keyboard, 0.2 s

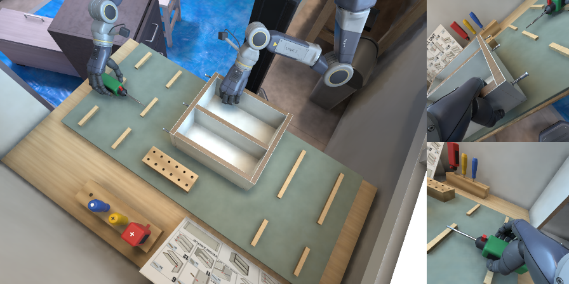R -305 773 500, 23 94 -26, -53 -11 -84, 54, tips 15 13 125, 21 81 125, 4 82 125, -12 83 122, -28 84 109. L 104 775 478, 3 100 4, 53 -5 85, 10, tips 13 -32 124, 16 -57 125, 3 -58 125, -14 -57 122, -30 -55 109. Base. Camera 840, 7 93 35, 100 -7 0

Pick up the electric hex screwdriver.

R> d1 f5 s2 L> x10
